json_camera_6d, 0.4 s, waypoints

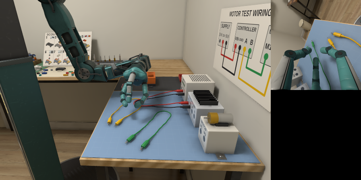R -17 44 622, -17 87 -46, 18 49 85, 30, tips 0 -23 153, 20 12 153, -20 12 153. Base. Camera 364, -3 -92 -39
{"arm": {"position": [-0.017, 0.044, 0.622], "rotation": [-0.969, -0.063, 0.241, 0.180, 0.488, 0.854], "gripper": 0.030, "thumb": [0.000, -0.023, 0.153], "index": [0.020, 0.012, 0.153], "middle": [-0.020, 0.012, 0.153]}, "base": [0.000, 0.000, 0.000]}

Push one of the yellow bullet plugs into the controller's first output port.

{"arm": {"position": [-0.050, 0.075, 0.628], "rotation": [-0.937, -0.104, 0.334, 0.243, 0.494, 0.835], "gripper": 0.025, "thumb": [0.000, -0.021, 0.152], "index": [0.017, 0.010, 0.151], "middle": [-0.016, 0.010, 0.151]}, "base": [0.000, 0.000, 0.000]}
